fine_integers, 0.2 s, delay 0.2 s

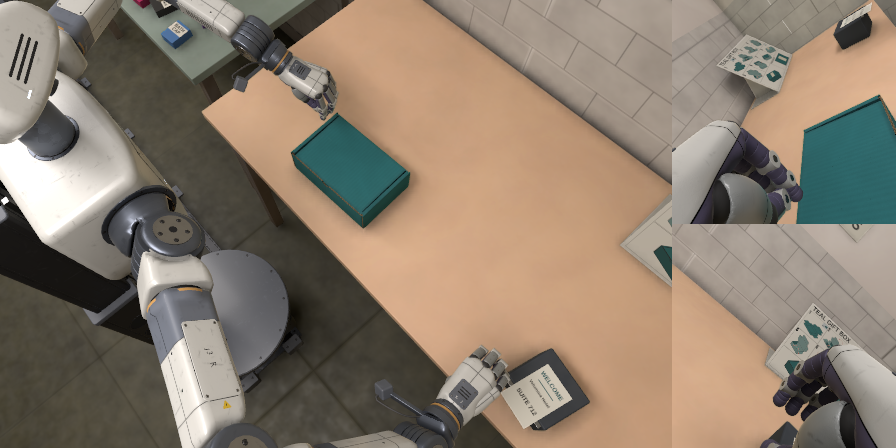R 356 -663 957, 51 0 -86, 86 8 51, 30, tips 15 25 125, 21 69 125, 4 69 126, -13 70 122, -27 72 110. L 506 -47 974, 11 -29 -95, -34 89 -31, 0, tips 14 -53 119, 22 -49 124, 3 -49 124, -13 -51 122, -27 -53 109. Camera 140 -618 1933, 20 33 -92, 75 -66 -7
35594,-66290,95720,18296,19859,4978,2957,1451,2489,12451,2072,6949,12513,438,6944,12580,-1274,6983,12200,-2700,7189,10965,50571,-4652,97430,-5563,29944,-4816,0,1369,-5299,11940,2167,-4924,12446,338,-4926,12446,-1266,-5112,12188,-2750,-5315,10930

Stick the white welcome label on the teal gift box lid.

29799,-74221,95967,20198,16874,5131,2948,1462,2459,12456,2070,6879,12585,439,6939,12583,-1277,6978,12203,-2709,7182,10968,50551,-4665,97435,-5565,29943,-4803,0,1295,-4289,12128,2267,-5124,12546,391,-4927,12543,-1267,-5105,12189,-2756,-5308,10931
